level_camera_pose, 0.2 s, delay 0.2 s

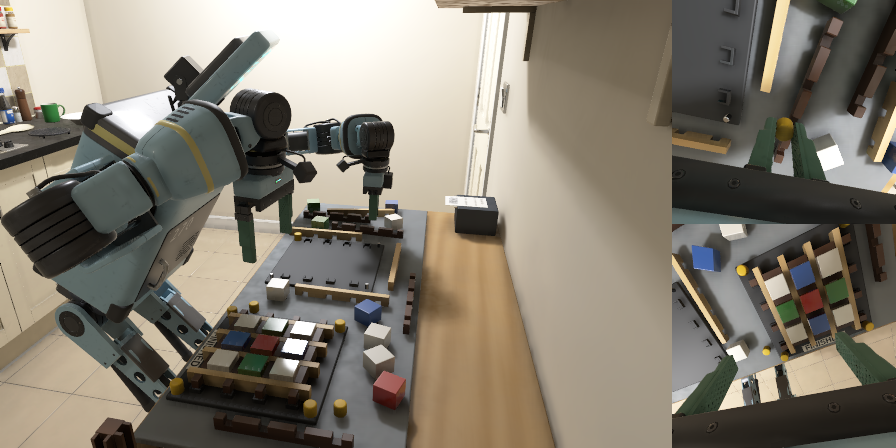R -113 333 713, 0 100 0, -38 0 -92, 110. L 98 466 1157, -1 100 1, 19 -1 98, 19. Base. Camera 1406, 0 39 92, 100 0 0
R472583428500600500462500408110 L525616539499600501519499598019 B500500500

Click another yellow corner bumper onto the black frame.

L527621521500600500521500598000
